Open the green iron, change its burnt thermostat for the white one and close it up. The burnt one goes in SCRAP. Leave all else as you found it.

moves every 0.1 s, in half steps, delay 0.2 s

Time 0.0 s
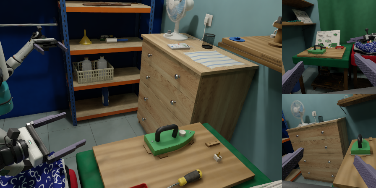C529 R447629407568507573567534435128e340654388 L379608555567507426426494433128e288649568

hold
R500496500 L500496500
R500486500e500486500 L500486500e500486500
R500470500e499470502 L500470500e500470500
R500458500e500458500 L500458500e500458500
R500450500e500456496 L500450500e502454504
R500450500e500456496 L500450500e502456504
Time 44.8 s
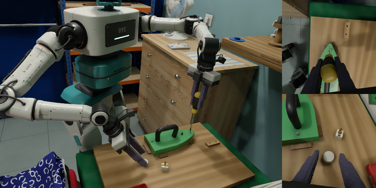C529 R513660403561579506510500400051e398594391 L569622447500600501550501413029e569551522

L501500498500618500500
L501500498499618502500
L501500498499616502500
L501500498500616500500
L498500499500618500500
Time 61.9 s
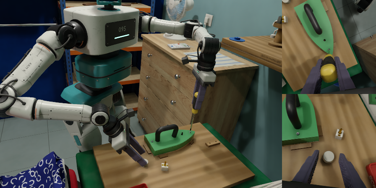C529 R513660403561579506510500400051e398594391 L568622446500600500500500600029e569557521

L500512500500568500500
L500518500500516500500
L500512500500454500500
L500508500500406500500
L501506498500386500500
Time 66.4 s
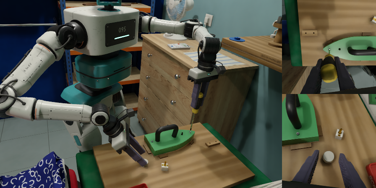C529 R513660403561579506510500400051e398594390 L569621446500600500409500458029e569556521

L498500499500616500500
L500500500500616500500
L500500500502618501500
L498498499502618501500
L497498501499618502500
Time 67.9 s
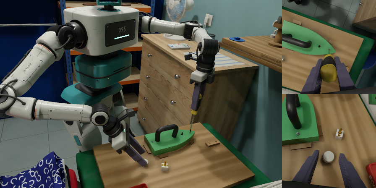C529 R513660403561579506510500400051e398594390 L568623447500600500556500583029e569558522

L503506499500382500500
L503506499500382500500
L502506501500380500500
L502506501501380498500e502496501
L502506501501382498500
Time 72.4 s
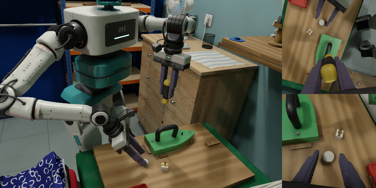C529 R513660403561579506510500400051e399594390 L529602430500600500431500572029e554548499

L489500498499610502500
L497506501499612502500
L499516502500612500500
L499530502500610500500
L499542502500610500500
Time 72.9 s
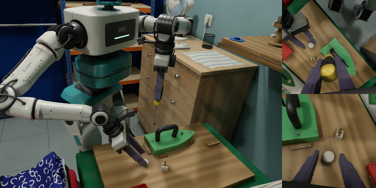C529 R513660403561579506510500400051e399594390 L523602427500600500528500596029e550549496

L502548501500610500500
L502548501500608500500
L502538501500594500500
L501526503500572500500
L500512500500542500500
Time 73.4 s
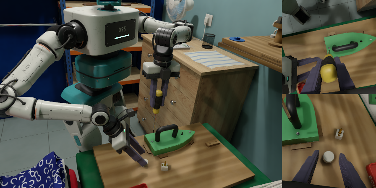C529 R513660403561579506510500400051e399594390 L523613427499600500597500524029e552555496

L500504500
hold
hold
L500502500498500499500
L498506499
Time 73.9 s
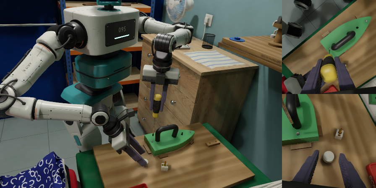C529 R513660403561579506510500400051e399594390 L523617427500600501599500489029e552557496

L500516500
L500524500
L500526500
L500520500
L500518500
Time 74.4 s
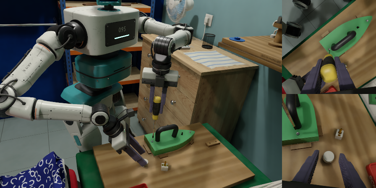C529 R513660403561579506510500400051e399594390 L523620427500600500599500489029e552558496

L500518500500492500500
L499512497500452500500
L500510500500406500500
L501508498500384500500e498512499
L501508498500380500500e498514499
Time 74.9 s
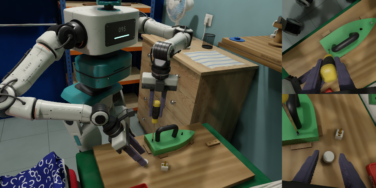C529 R513660403561579506510500400051e399594390 L523624427500600500600500504029e552560496

L501506498500380500500e498510499
L501506498498380499500
L501506498498380499500
L501506498500380500500
L503506499500380500500
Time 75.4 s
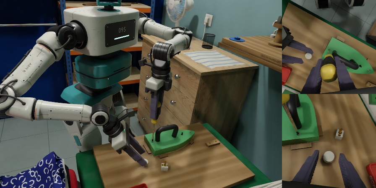C529 R513660403561579506510500400051e399594390 L522624427500600500541500591029e551562496

L503506499498380499500
L503506499498380499500
L503506499500380500500e499518502
L503506499500380500500
L502506501498380499500
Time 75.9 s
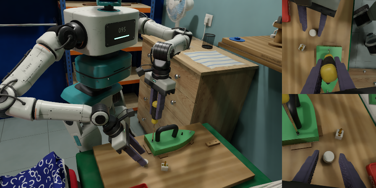C529 R513660403561579506510500400051e399594390 L523624427500600500435500576029e551563496

L502506501498380499500
L502506501500382500500
L503506499500380500500
L502506501500380500500
L502506501500380500500
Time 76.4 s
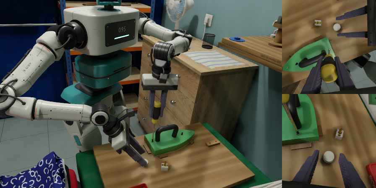C529 R513660403561579506510500400051e399594390 L523624427500600500403500475029e551566496

L502506501500380500500
L501506503500380500500
L499506502500380500500
L499506502500380500500
L500506500500388500500e496520500
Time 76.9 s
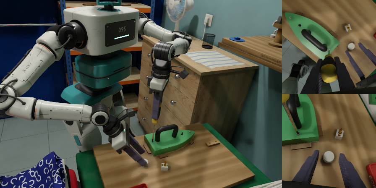C529 R513660403561579506510500400051e399594390 L523624427500600500481500402029e551568496

L500506500500430500500
hold
L500506500500496500500
hold
L500504500
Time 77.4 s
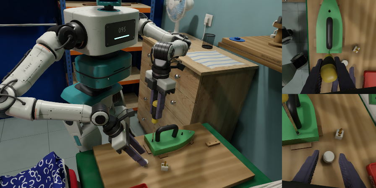C529 R513660403561579506510500400051e399594390 L523624427500600500554500416029e550570496

L500496500
L500488500500508500500
L502486501500550500500
L501492498500594500500
L501498498500612500500
L501500498500616500500
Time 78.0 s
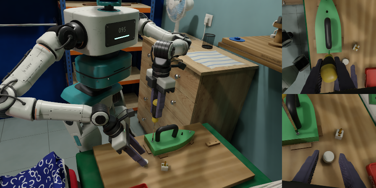C529 R513660403561579506510500400051e399594390 L523623427500600500540500408029e551569496

L501500498500618500500
L501500498500618500500
L500500500500616500500
L498498499500616500500
L499498497500618500500
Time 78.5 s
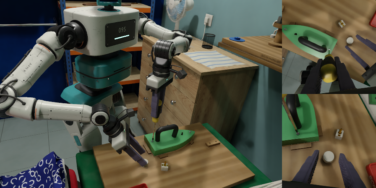C529 R513660403561579506510500400051e399594390 L523623427500600500437500422029e551565496

L499500497500618500500
L498500499500616500500
L497500501500616500500e500498500
L498500499500618500500
L500500500500618500500
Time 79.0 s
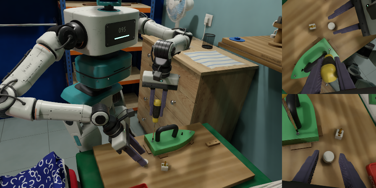C529 R513660403561579506510500400051e399594390 L523622427500600500402500521029e551563496

L499498502500618500500
L499500502500618500500
L499500502500616500500
L499500502501616498500
L500498500501618498500
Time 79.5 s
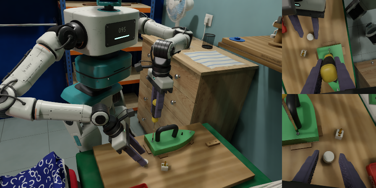C529 R513660403561579506510500400051e399594390 L523622427500600499476501597029e552562496

L500498500502618501500
L499500502502618501500
L501502503500610500500
L502510501498568499500
L500518500500516500500
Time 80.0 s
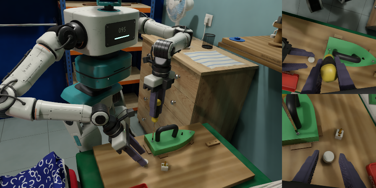C529 R513660403561579506510500400051e399594390 L523622427500600500576500565029e552560496

L498514499500454500500e498514499
L498506499500406500500e496514495
L501506498500386500500
L501506498500382500500
L501506498500380500500
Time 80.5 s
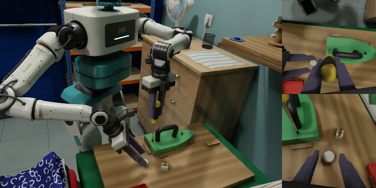C529 R513660403561579506510500400051e398594390 L522624427500600500573500569029e552562496

L501506498498380499500
L503506499498380499500
L503506499498380499500
L503506499500380500500e499518502
L503506499500380500500
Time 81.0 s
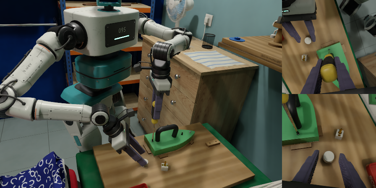C529 R513660403561579506510500400051e398594390 L523624427500600500471500596029e551563496

L502506501498380499500
L502506501498380499500
L502506501500382500500
L503506499500382500500
L502506501500380500500
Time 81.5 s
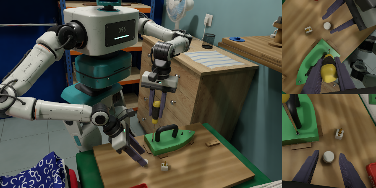C529 R513660403561579506510500400051e399594390 L523624427500600500401500516029e551565496

L502506501498380499500
L501506503498380499500
L502506501500380500500
L502506501500380500500e496520500
L500506500500380500500
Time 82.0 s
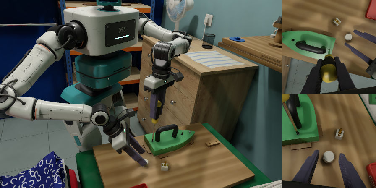C529 R513660403561579506510500400051e399594390 L523624427500600499441500419029e551567496

L500506500500380500500e503492502
L500504500500388500500
L500496500500430500500
L500486500500482500500
L500486500500544500500
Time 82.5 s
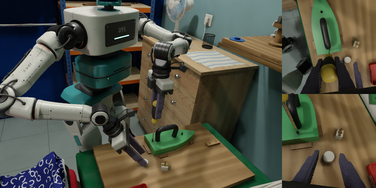C529 R513660403561579506510500400051e399594390 L523624427500600500544500410029e551568496

L500494500500592500500
L501500498500612500500
L503500499500616500500
L501498498498618499500
L501498498498618499500
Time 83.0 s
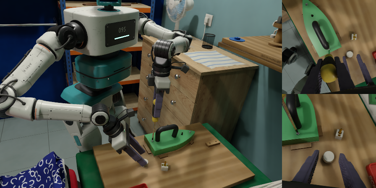C529 R513660403561579506510500400051e399594390 L523622427500600500499500400029e551566496

L500500500500618500500
L498500499500616500500
L499498497500616500500
L499498497500618500500
L498500499500618500500
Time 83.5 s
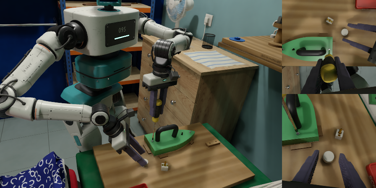C529 R513660403561579506510500400051e399594390 L523622427500600500410500456029e552563496

L497502501500618500500
L499500502500618500500e500504500
L500498500500618500500
L500500500501616498500
L497500501501616498500
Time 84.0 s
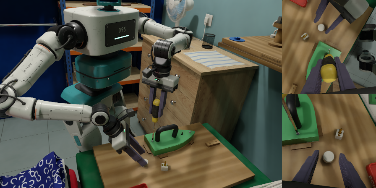C529 R513660403561579506510500400051e399594390 L523622427500600500421500561029e552562496

L497500501500618500500
L499498502500618500500
L501498503500618500500
L500500500500618500500
L500500500501616498500
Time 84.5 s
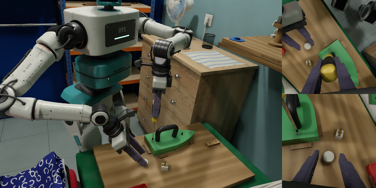C529 R513660403561579506510500400051e399594390 L523622427500600500520500598029e552561496

L501500503501608498500
L499500502500568500500
L500500500500524500500
hold
hold
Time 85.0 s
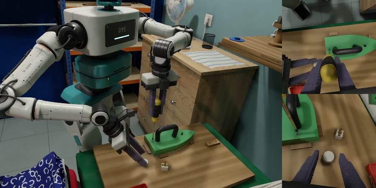C529 R513660403561579506510500400051e399594390 L523622427500600500591500541029e552560496

L502510501500500500500
L503520499502492501500
L501516498502452501500
L501508498500408500500
L500506500500386500500
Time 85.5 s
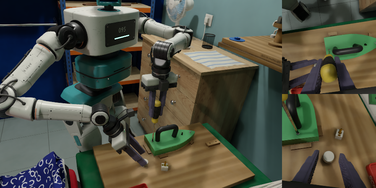C529 R513660403561579506510500400051e399594390 L523624427500600500591500541029e552561496

L501506498500380500500e498516499
L501506498500380500500
L501506498500382500500
L500506500500382500500
L500506500501382498500
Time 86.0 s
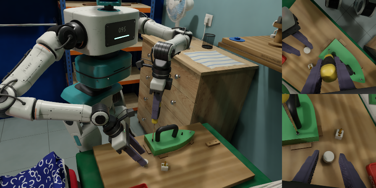C529 R513660403561579506510500400051e399594390 L523624427500600500515500599029e551562496

L502506501501382498500
L502506501500380500500
L502506501500380500500
L502506501501382498500
L502506501501382498500
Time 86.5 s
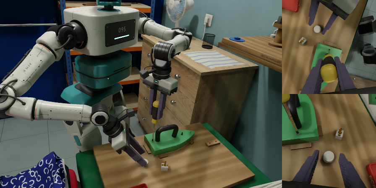C529 R513660403561579506510500400051e399594390 L523624427500600500418500557029e551563496

L502506501500382500500
L502506501500380500500e501514503
L502506501500380500500
L502506501501382498500
L501506503501382498500
